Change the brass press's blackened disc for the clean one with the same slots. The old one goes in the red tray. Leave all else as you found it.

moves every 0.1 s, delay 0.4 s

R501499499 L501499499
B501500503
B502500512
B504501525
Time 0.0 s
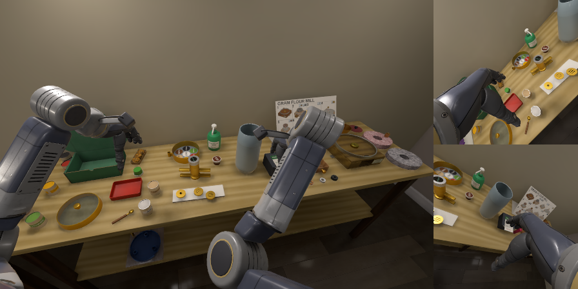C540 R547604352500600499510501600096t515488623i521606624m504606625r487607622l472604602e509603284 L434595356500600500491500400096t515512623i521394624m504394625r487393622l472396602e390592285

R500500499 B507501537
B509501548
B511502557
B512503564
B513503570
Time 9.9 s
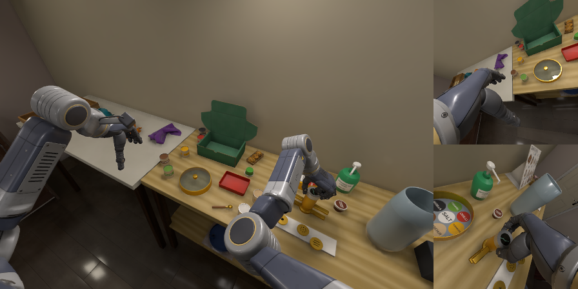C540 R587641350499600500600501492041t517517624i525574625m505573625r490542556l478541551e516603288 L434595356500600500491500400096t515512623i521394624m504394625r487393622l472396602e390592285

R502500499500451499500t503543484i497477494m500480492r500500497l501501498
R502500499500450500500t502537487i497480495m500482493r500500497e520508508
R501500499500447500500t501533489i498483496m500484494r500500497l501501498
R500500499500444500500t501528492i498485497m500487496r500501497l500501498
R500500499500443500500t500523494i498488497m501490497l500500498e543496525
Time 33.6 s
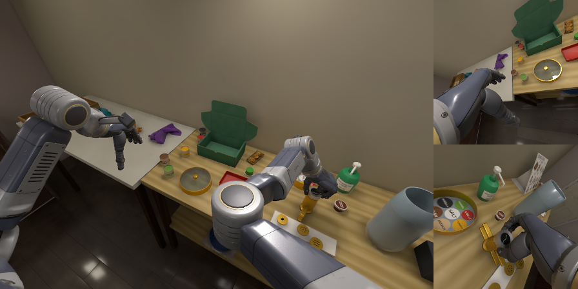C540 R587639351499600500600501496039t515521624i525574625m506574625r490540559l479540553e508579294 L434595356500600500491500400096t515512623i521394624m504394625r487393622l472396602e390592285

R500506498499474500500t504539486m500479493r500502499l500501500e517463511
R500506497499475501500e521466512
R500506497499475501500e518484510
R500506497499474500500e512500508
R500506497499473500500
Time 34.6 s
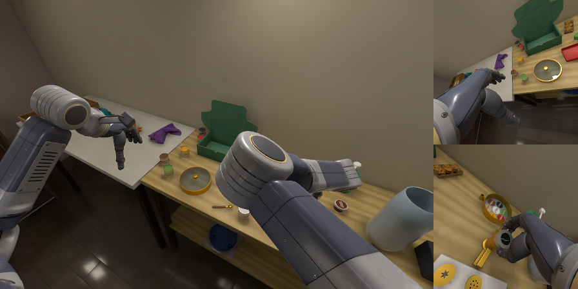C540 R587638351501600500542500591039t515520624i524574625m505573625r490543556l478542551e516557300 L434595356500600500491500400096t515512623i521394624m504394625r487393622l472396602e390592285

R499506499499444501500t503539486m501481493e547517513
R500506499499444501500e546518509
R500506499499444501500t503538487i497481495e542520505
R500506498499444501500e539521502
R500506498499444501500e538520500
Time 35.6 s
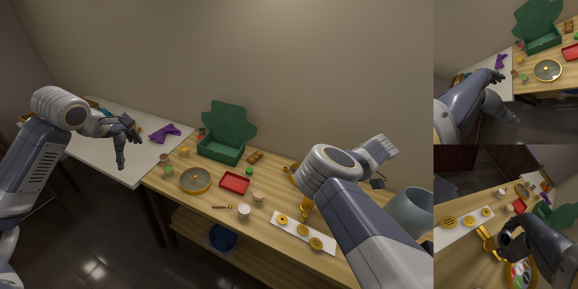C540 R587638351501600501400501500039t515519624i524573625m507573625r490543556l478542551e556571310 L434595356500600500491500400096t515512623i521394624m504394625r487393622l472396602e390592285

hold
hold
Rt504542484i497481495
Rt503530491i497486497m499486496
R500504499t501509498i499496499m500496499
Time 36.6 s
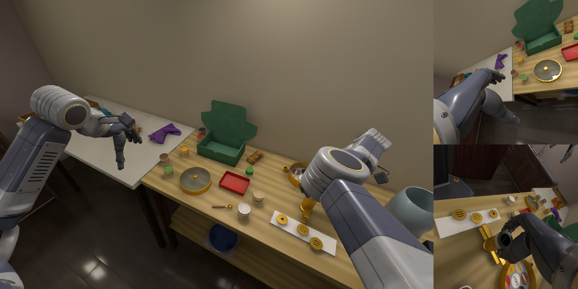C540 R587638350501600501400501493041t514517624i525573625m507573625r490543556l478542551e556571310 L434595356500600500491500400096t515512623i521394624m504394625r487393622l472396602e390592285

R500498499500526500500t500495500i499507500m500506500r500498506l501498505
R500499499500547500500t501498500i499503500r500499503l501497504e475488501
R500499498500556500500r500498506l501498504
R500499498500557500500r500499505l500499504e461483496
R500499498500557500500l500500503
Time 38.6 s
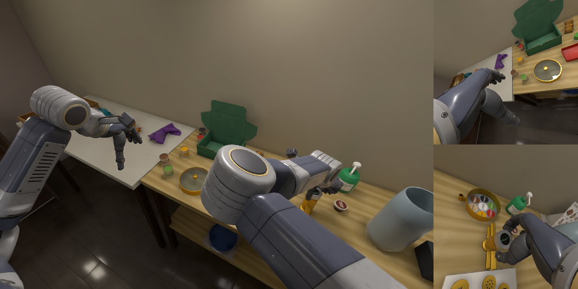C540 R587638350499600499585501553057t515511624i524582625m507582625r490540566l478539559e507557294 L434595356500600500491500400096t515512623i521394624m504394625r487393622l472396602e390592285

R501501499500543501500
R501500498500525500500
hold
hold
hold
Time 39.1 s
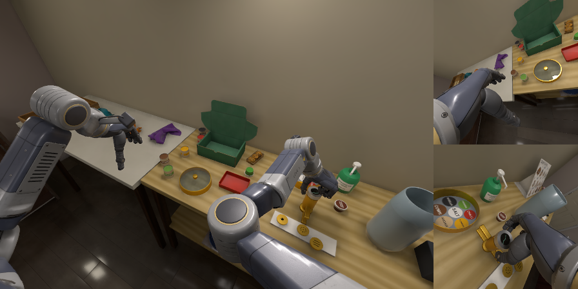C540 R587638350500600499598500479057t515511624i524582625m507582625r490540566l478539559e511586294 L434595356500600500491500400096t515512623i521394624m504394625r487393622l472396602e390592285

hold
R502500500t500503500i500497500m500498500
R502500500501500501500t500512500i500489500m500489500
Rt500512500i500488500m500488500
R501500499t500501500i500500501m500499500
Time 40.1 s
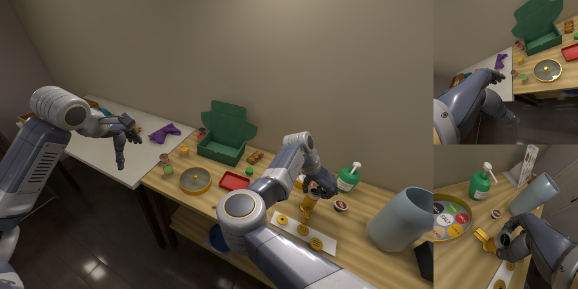C540 R587638350499600500596501473043t515517624i524575625m506576625r490540566l478539559e512586295 L434595356500600500491500400096t515512623i521394624m504394625r487393622l472396602e390592285

R500502499500459501500t504541484l500500498e479501484
R500503498500455500500r500500497l500500498
R500504498500459500500t504542483i497478494l500500498
R501505498500461500500t504541484i497479494m499480493r500501497l500501498
R501505498500462500500t504540485l500501498
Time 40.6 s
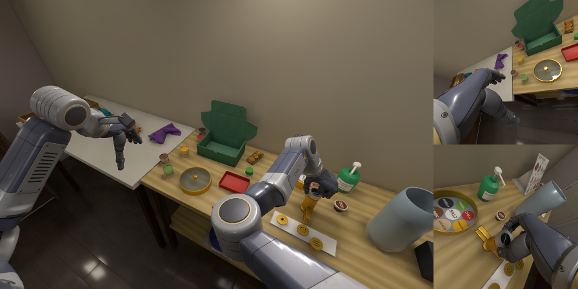C540 R587638351498600500600502506039t515520624i524574625m506574624r490541561l479540555e507587291 L434595356500600500491500400096t515512623i521394624m504394625r487393622l472396602e390592285

R502505498499462500500
R502505498499461500500t503539485r500501498l500501498
R502505498500458500500i498480495m500481494
R502505498500455500500
R501505499499451500500e539512520
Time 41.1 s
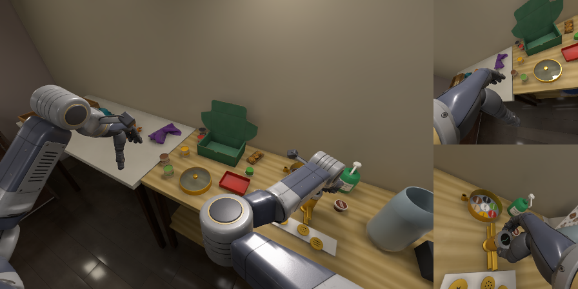C540 R587638351499600500575501567039t516520624i523574625m506574624r490541558l478541553e504583290 L434595356500600500491500400096t515512623i521394624m504394625r487393622l472396602e390592285

R501505499499447501500e546509522
R501505499500445501500e551507521
R500505499500444501500e552506517
R500505499499444501500e551505512
R500505499499447501500e547504508
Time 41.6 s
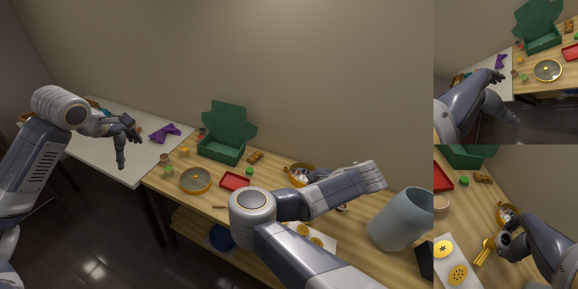C540 R587638351501600499490501599039t516520624i523574625m506574624r490542556l478542551e522588300 L434595356500600500491500400096t515512623i521394624m504394625r487393622l472396602e390592285

R500505498499465501500e530502504
Rt501539486r499501500
hold
hold
R500504498t501523494i499489498m500489497
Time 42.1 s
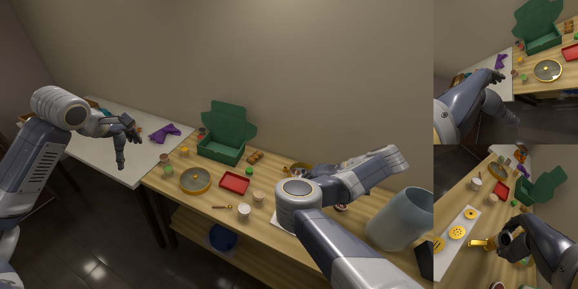C540 R587638351501600500415501553039t516520624i523574625m506574624r490542556l478542551e545589306 L434595356500600500491500400096t515512623i521394624m504394625r487393622l472396602e390592285

R500503498t502502500i500499500m500499500
R500502498t502499500i500502500m500501500
R501501498t502498500i500503500m500502500r501500500
R501500498t501497500i500504500m500503500
R500498498500504500500t500492500i500507500m500507500r500499502l500499501
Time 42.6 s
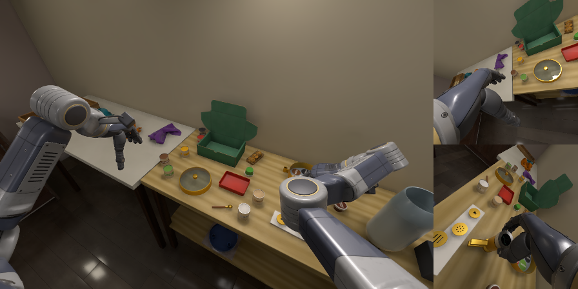C540 R587638351501600500414501551040t514519624i523574625m506575625r490543556l478542551e545589306 L434595356500600500491500400096t515512623i521394624m504394625r487393622l472396602e390592285

R500498498500522500500i500507500m500509500r500497503l501498503
R500499499500540500500t500495500i500504500m500505500r500498506l501498506e467500494
R500499499500549500500t500499500m501500500r500500505l500500504
R500499498500551500500r500500503l500499503e454497487
R501500498500552500500t500501500r500500502l500500502e453494484
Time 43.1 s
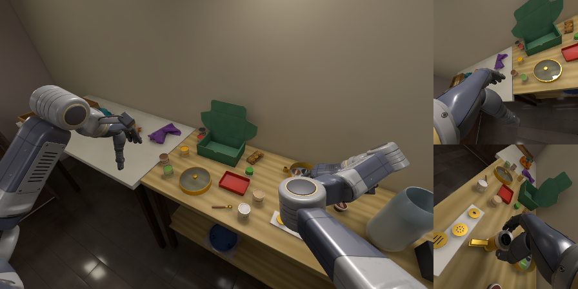C540 R587638350501600499422501563056t515512624i523582625m506582625r490541558l478541552e542589305 L434595356500600500491500400096t515512623i521394624m504394625r487393622l472396602e390592285

R501500499500552500500r500499503
R500499499500550499500l500500502e457494478
R500499499500549499500i501500500e463489480
R500499500501544499500r500500501e471482485
R500499500500539499500
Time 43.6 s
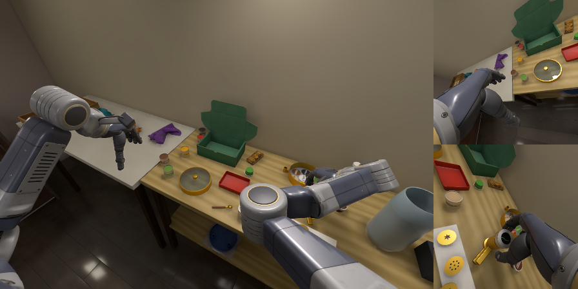C540 R587638350499600499507501600057t515511624i523583625m507583625r490540564l478540558e518588298 L434595356500600500491500400096t515512623i521394624m504394625r487393622l472396602e390592285

R500499501500537500500
R500499501500536500500
R500499501500536500500
R501500500500539500500
R502500499500543500500
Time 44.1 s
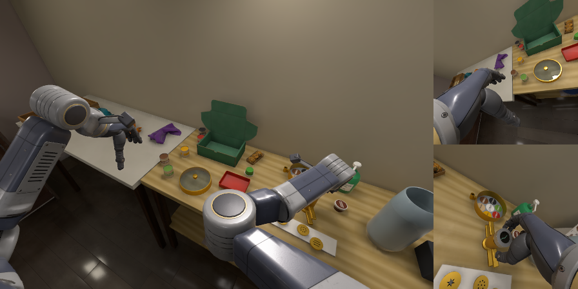C540 R587638350498600499578502563057t515511624i524583625m507583625r490540566l478540559e504581290 L434595356500600500491500400096t515512623i521394624m504394625r487393622l472396602e390592285

R501500499500547500500e522504516
R501500499501550500500
R501500499501546500500
R502500499500528500500e524492517
R501499499
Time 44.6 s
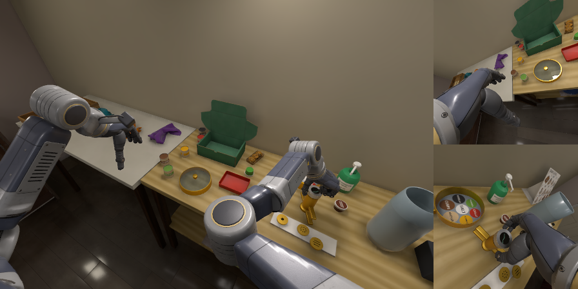C540 R587638350499600500600501491057t515511624i524583625m507583625r490540566l478540559e509586293 L434595356500600500491500400096t515512623i521394624m504394625r487393622l472396602e390592285

hold
hold
hold
hold
R502500501500500500500
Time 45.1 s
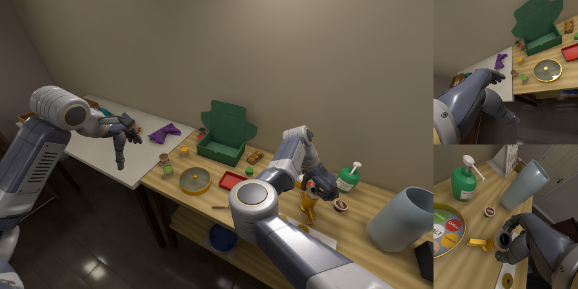C540 R587638350500600500586500449057t515511624i524583625m507583625r490540566l478540559e518583299 L434595356500600500491500400096t515512623i521394624m504394625r487393622l472396602e390592285

R503500502
hold
hold
hold
hold
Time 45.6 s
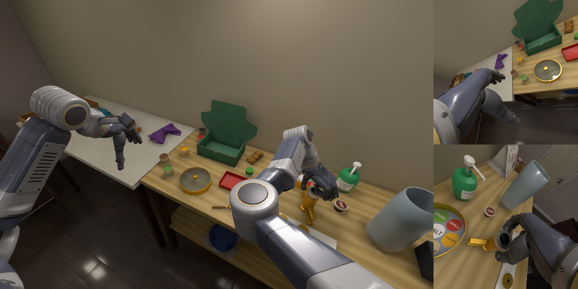C540 R587638351500600500586500449057t515511624i524583625m507583625r490540566l478540559e518583299 L434595356500600500491500400096t515512623i521394624m504394625r487393622l472396602e390592285

hold
R501499499
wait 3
R500499498t500509500i500491500m500492500
Rt500512500i500488500m500488500
R500498498t500512500i500488500m500489500
Rt500508499i499497499m499498499r500501499l501500500
R500499499500499500500t502525494i498491498m499491497r500500498l501500498
Rt504540485i497483495m499484493r500500497
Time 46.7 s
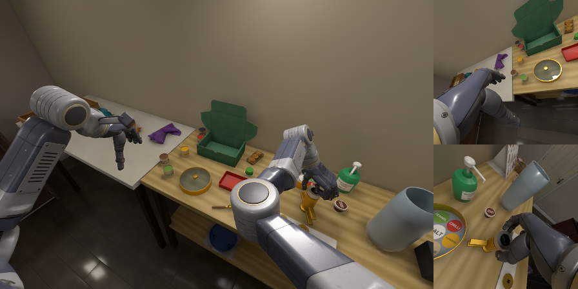C540 R587638351500600500586500449044t515517624i524576625m507576625r490540566l478540559e518583299 L434595356500600500491500400096t515512623i521394624m504394625r487393622l472396602e390592285

R501499498500499500500t504541484i498480495m500481493r500500497l500500497
R501499498500495500500t504542483i498476493m500477492r500500497
R501501498500477500500r500500497l500500498
R501502499500459500500m499477492r500500497l501501498e471508479
R501501498500453499500t504541483m499478492l501501498
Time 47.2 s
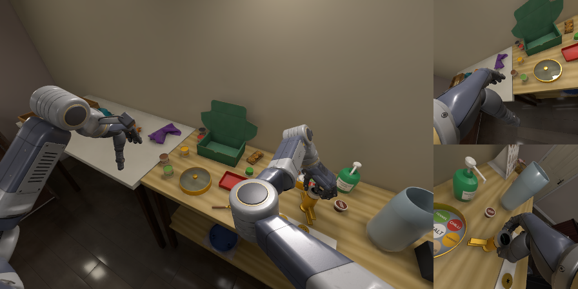C540 R587637351500600500587500450039t516521624i523575625m506575625r491540563l479540557e518583299 L434595356500600500491500400096t515512623i521394624m504394625r487393622l472396602e390592284

R501502498500454500500t504539485i497479494m499479493r499500497l500501498e477490485
R501502499500458500500t504536487i497480495m499481494r499501498l500500498
R501502499500464500500t504535488i497481495r500501498l500500498e492480499
R501502498500467499500t504533488m500482494l500501498e499475505
R501502498500467500500t503533489i497482496r500501499
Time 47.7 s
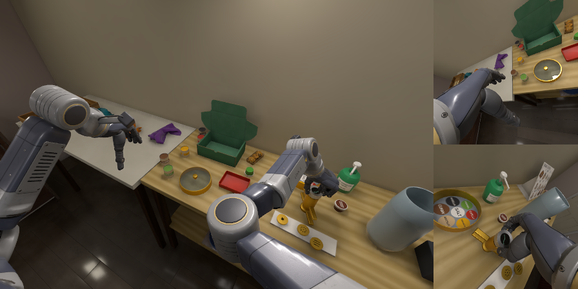C540 R588638351499600500599501516038t515521624i525574625m506575625r491540559l479541553e506584291 L434595356500600500491500400096t515512623i521394624m504394625r487393622l472396602e390592285

R501503498499467500500m500483495r499501499
R501503498499467500500t503535488i497481495m500482494r499501499e513497511
R500503498500466501500t503536487i497480495m500481494r500502499
R500503499500461501500e524508516
R500503500500454501500t504537487i497479495
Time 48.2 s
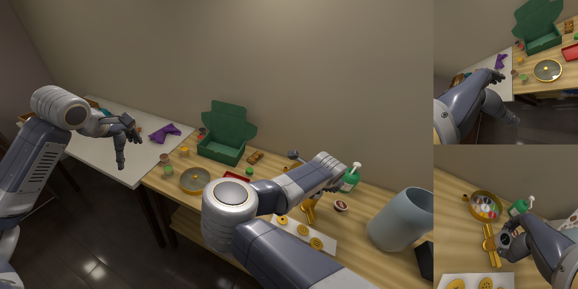C540 R588638351500600500573500568039t515521624i524574625m506574625r490541557l478542551e504574292 L434595356500600500491500400096t515512623i521394624m504394625r487393622l472396602e390592285

R500503500500448501500m499480493e545511523
R500503500499445501500
R500502500499444501500i498480495e552510518
R499502500499444502500
R499503499500449502500e546507509
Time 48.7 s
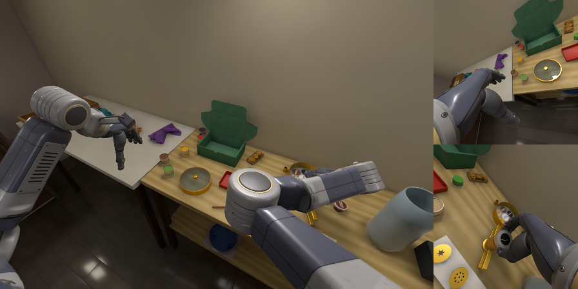C540 R588638351501600500497500600039t515521624i524574625m507574625r490543556l478542551e520576302 L434595356500600500491500400096t515512623i521394624m504394625r487393622l472396602e390592285

R500502498499459501500t502537487m500482494
R500500497499474501500
R499497497499488501500
R499494498
R499492499t504535488i497481495
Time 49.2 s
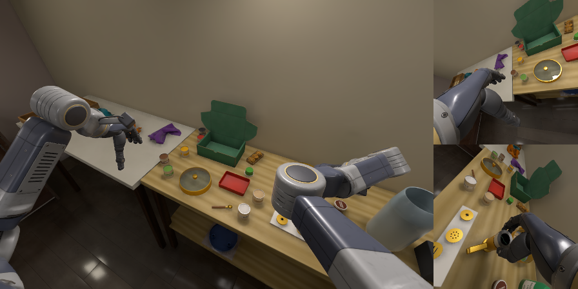C540 R588638351501600501418501557039t516521624i524574625m506574625r490543556l478542551e543580308 L434595356500600500491500400096t515512623i521394624m504394625r487393622l472396602e390592285

R500493498
hold
hold
R500499499
R500495499
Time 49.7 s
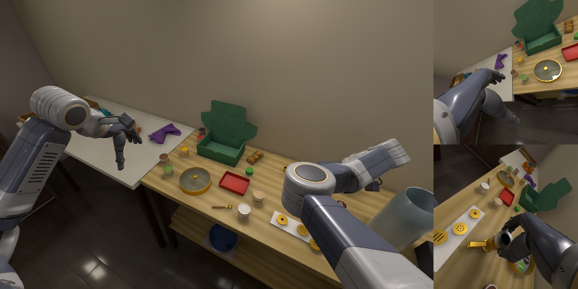C540 R587636351500600500412500548039t514521624i524574625m506575625r490543556l478542551e546580308 L434595356500600500491500400096t515512623i521394624m504394625r487393622l472396602e390592284

R500490499
R498485501
R494481504
R480486514500499500500e490489501
R466495525500498501500e485492499
R459499532e484494498
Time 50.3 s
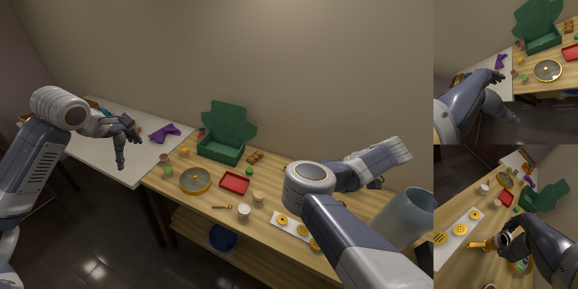C540 R587633351500600500412500548039t514521624i524574625m506575625r490543556l478542551e545578308 L434595356500600500491500400096t515512623i521394624m504394625r487393622l472396602e390592284

R458501532501498500500e486497498
R459509531501498500500e490501498
R463519528501498500500
R474532520
R485543512
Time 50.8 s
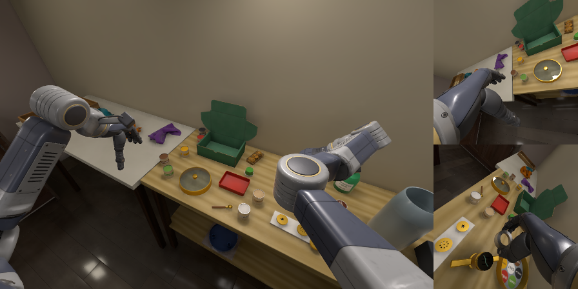C540 R574628361500600499411500546039t514521624i524574625m506575625r490543556l478542551e539574308 L434595356500600500491500400096t515512623i521394624m504394625r487393622l472396602e390592285

R494546504
R499542500
R501535498e513515499
R502528498e512510499
R501520498
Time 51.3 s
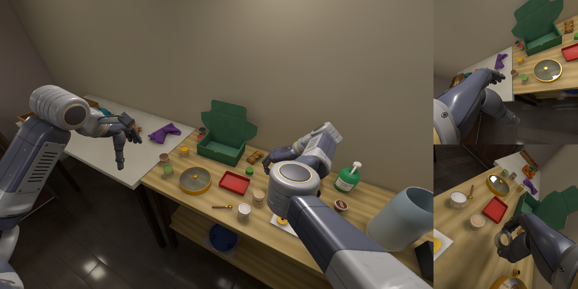C540 R557644375500600499410500544039t514521624i524574625m506575625r490543556l478542551e539582306 L434595356500600500491500400096t515512623i521394624m504394625r487393622l472396602e390592284

R501513499t505535488
R501506499
hold
hold
hold
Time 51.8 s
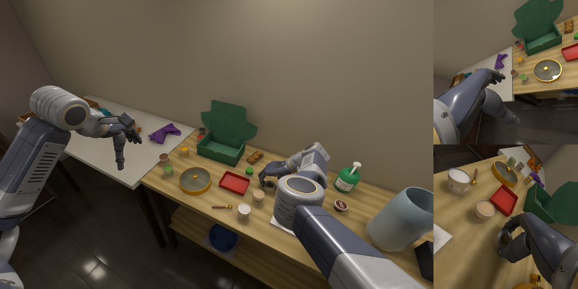C540 R557661375500600500410500544039t514521624i524574625m506575625r490543556l478542551e543588305 L434595356500600500491500400096t515512623i521394624m504394625r487393622l472396602e390592284

R501501498500499500500t502519496i499490498m500490497
Rt499500500i500499500m500499500
Rt500499500i500502500m500501500
R501501498500501500500t500498500i500503500m500503500
R501501498500500500500t500497500i500504500m500504500
R501499498t500491500i500508500m500508500r500499502l500499501
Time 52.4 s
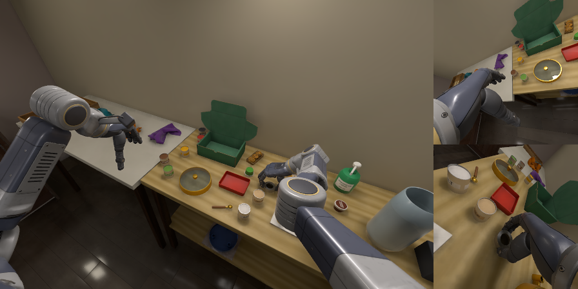C540 R557661375500600500410499543040t515520624i524574625m506575625r490543556l478542551e544589306 L434595356500600500491500400096t515512623i521394624m504394625r487393622l472396602e390592285

R501487498499499500500t501489500i500509500m500507500r500496503l501497503
R500471499t501492500r500499505l500498505
R500456499t500499500i499500500m500499500r500499503
R502447497t500502500i500497500r499501505l500500502e488474504
R508445492l501500502
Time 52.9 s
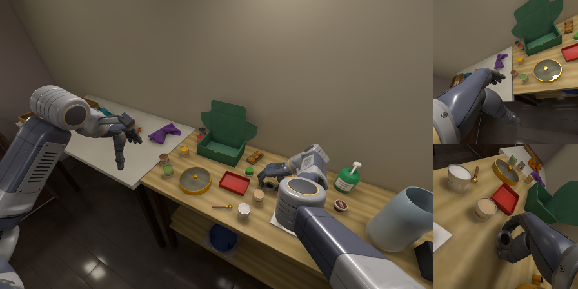C540 R557661375500600500410500543054t514513624i524581625m506582625r490542557l478541551e543588306 L434595356500600500491500400096t515512623i521394624m504394625r487393622l472396602e390592285

R516449486500501500500r500501503
R529463477500503500500t500501500r500500502l500500502
R539478470500503501500l500500502e508490503
R543490467499503501500
R542497467499504500500r500499501
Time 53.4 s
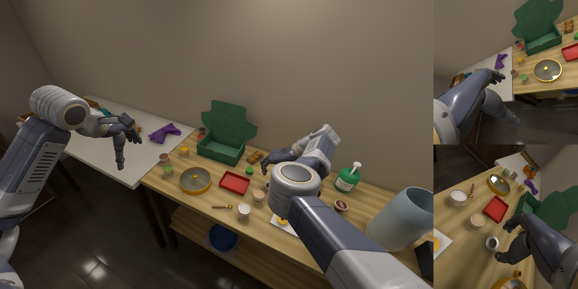C540 R558638374500600500410500543058t515510624i524583625m506583625r490541563l478539556e537578307 L434595356500600500491500400096t515512623i521394624m504394625r487393622l472396602e390592285

R537501471499504500500l501500501
R531501476500503500500
R521506483
R512510490
R505507496
